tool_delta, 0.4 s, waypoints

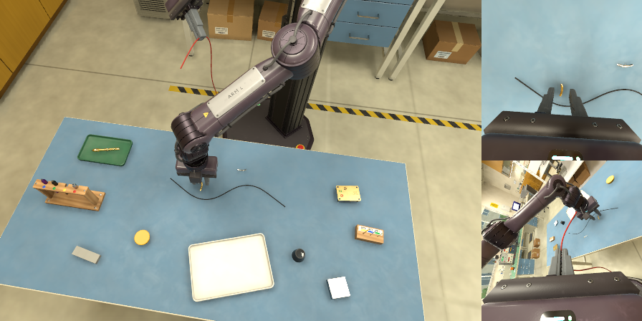R -98 550 680, 41 48 -77, -66 75 12, 1. L -110 861 401, 0 100 0, 100 0 -7, 30. Camera 895, 1 88 48, 100 -2 0

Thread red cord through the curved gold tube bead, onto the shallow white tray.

R500500500500500500499 L500500500
